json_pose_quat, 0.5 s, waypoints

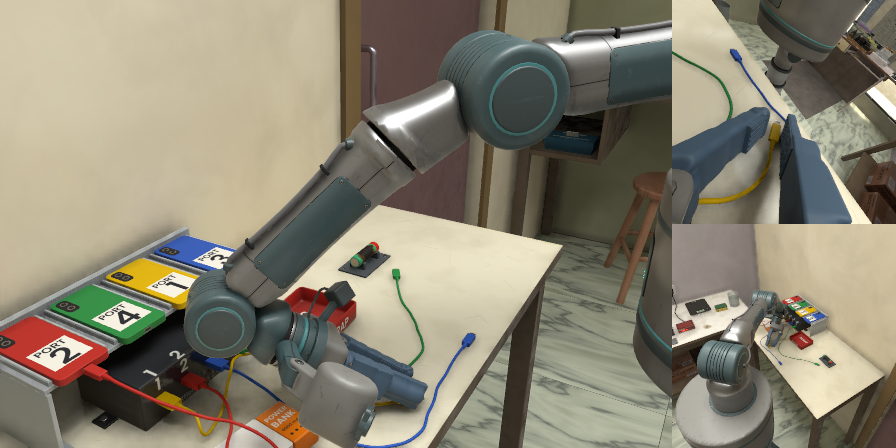R 296 424 20, -57 -64 -51, -80 57 18, 20. Camera -64 947 526, 61 -67 -41, -74 -67 -1
{"arm": {"position": [0.296, 0.424, 0.020], "rotation": [0.470, 0.435, -0.752, 0.156], "gripper": 0.020}}

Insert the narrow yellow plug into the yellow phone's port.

{"arm": {"position": [0.296, 0.423, 0.016], "rotation": [0.472, 0.437, -0.750, 0.152], "gripper": 0.015}}
